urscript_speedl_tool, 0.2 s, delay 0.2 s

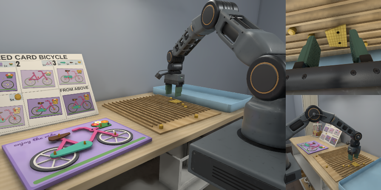R 166 221 1019, -1 100 -1, -63 0 78, 56. Base. Camera 291, 0 23 97, 100 -2 0

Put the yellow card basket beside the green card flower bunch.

speedl(in_tool([-0.008, 0.001, 0.004, 0.00, 0.00, 0.00]), a=5)
rq_move(104)
set_base([0.000, 0.000, 0.00])
